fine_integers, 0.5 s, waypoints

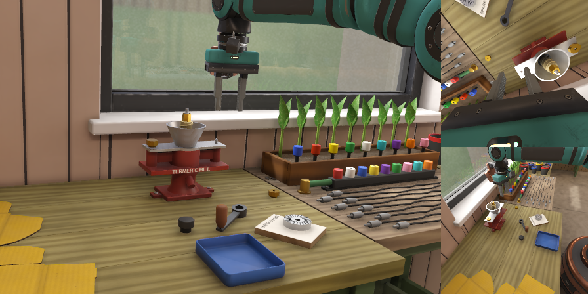R 819 162 216, 0 -1 -100, 14 99 -1, 39. Camera -184 552 372, 91 -34 -23, -34 -94 7
81861,16203,21591,-2129,-31340,101,3896

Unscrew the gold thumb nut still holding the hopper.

83794,29825,22622,-6190,-30792,106,3896
